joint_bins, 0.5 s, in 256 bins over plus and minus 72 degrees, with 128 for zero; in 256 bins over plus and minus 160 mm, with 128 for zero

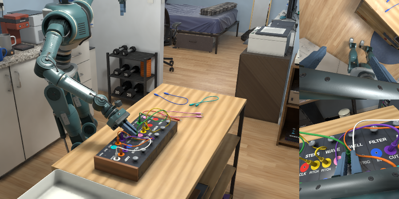R joints -4 70 -21 74 11 -12 71, 476 -642 887, 78 -32 -55, -38 -92 0, 10. L joints -21 126 52 116 -49 96 -129, 329 254 1273, 0 0 -100, 0 -100 0, 110. Torso joints 484. Base. Camera 597 -1916 1621, -4 91 -41, 100 5 1

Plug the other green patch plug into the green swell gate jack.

134 126 120 123 131 130 125 0 128 129 128 128 128 128 128 255 128 128 128 128
